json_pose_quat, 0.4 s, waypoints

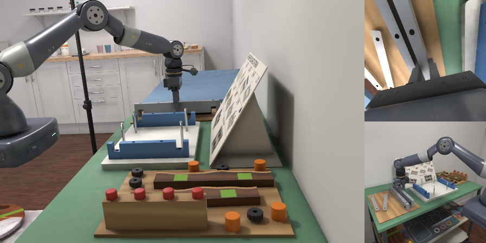R 557 399 61, 0 0 -100, 1 -100 0, 20. Base. Camera 736 -913 379, -12 95 -28, 99 10 -7
{"arm": {"position": [0.557, 0.399, 0.061], "rotation": [0.001, 1.000, 0.007, -0.001], "gripper": 0.020}, "base": [0.000, 0.000, 0.000]}

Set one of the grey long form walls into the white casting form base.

{"arm": {"position": [0.566, 0.366, 0.121], "rotation": [0.001, 0.996, 0.090, -0.001], "gripper": 0.000}}
